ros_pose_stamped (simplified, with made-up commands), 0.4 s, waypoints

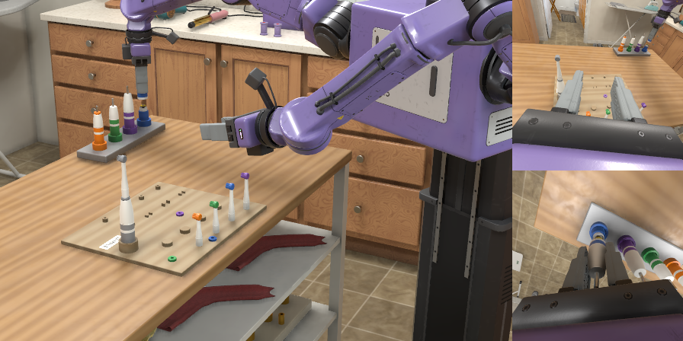R 226 -834 128, 0 0 -100, 46 89 0, 25. L 492 -117 262, 15 -96 -25, -99 -15 -1, 42. Base. Camera 1300 1019 742, -57 -73 -37, -79 62 0
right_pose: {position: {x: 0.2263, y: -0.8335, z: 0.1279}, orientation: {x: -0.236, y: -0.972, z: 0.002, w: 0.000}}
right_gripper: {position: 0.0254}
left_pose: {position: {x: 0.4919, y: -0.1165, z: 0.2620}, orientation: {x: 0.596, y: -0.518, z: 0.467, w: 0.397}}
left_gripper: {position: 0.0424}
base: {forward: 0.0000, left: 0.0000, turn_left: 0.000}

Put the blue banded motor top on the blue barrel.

right_pose: {position: {x: 0.2267, y: -0.8326, z: 0.1184}, orientation: {x: -0.236, y: -0.972, z: 0.003, w: 0.000}}
right_gripper: {position: 0.0163}
left_pose: {position: {x: 0.4920, y: -0.1161, z: 0.2618}, orientation: {x: 0.596, y: -0.518, z: 0.468, w: 0.397}}
